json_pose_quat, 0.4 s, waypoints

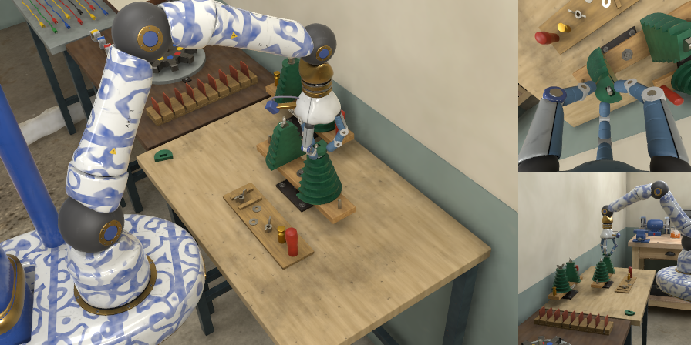R 517 166 186, -1 3 -100, 66 75 2, 32, tips 0 -23 146, 21 12 146, -21 12 146. Base. Camera 257 -822 1040, 10 74 -67, 97 -21 -10
{"arm": {"position": [0.517, 0.166, 0.186], "rotation": [0.011, -0.350, -0.937, -0.012], "gripper": 0.032, "thumb": [0.000, -0.023, 0.146], "index": [0.021, 0.012, 0.146], "middle": [-0.021, 0.012, 0.146]}, "base": [0.000, 0.000, 0.000]}

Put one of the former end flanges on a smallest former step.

{"arm": {"position": [0.517, 0.165, 0.175], "rotation": [0.010, -0.350, -0.937, -0.013], "gripper": 0.019, "thumb": [0.000, -0.024, 0.146], "index": [0.022, 0.012, 0.146], "middle": [-0.022, 0.012, 0.146]}}
